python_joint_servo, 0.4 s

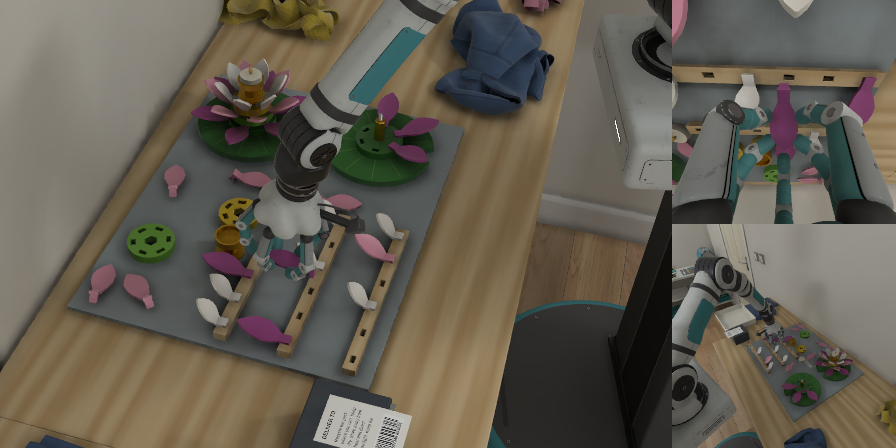R joints -22 52 90 -13 29 11, 648 206 80, 19 -4 -98, 91 37 16, 45, tips 0 -35 146, 33 -11 146, 11 16 146, -22 30 147, -19 -6 147. Torso joints 749. Base. Camera 556 1301 1246, 0 -71 -71, -100 -3 3
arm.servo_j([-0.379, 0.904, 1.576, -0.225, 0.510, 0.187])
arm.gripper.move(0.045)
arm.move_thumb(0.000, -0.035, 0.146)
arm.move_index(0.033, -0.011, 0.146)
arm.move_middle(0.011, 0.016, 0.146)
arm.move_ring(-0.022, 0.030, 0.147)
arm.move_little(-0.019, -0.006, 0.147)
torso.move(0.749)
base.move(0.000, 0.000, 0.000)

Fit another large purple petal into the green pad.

arm.servo_j([-0.260, 0.778, 1.780, -0.026, 0.412, -0.476])
arm.gripper.move(0.030)
arm.move_thumb(0.000, -0.031, 0.145)
arm.move_index(0.027, -0.010, 0.144)
arm.move_middle(0.010, 0.011, 0.144)
arm.move_ring(-0.022, 0.029, 0.147)
arm.move_little(-0.015, -0.006, 0.145)
